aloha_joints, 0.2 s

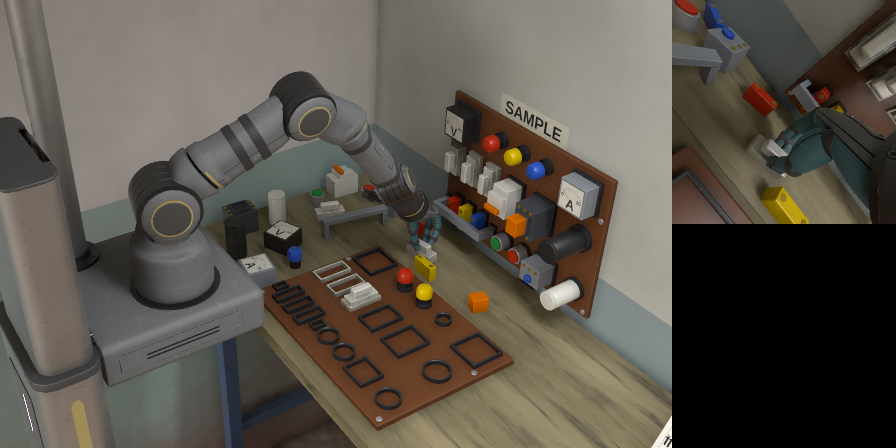R joints 13 55 14 90 -68 1 50, 602 16 34, -1 0 -100, 99 16 0, 14, tips 13 24 105, 17 50 106, 4 50 105. Torso joints 585. Base. Camera -361 -1138 1081, 45 70 -56, 84 -54 0
[0.223, 0.956, 0.242, 1.576, -1.188, 0.013, 0.875, 0.17, 0.013, 0.024, 0.105, 0.017, 0.050, 0.106, 0.004, 0.050, 0.105, 0.585, 0.000, 0.000, 0.000]

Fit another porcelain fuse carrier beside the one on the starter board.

[0.222, 0.956, 0.240, 1.578, -1.188, 0.011, 0.876, 0.00, 0.013, 0.028, 0.105, 0.017, 0.045, 0.106, 0.004, 0.048, 0.105, 0.585, 0.000, 0.000, 0.000]
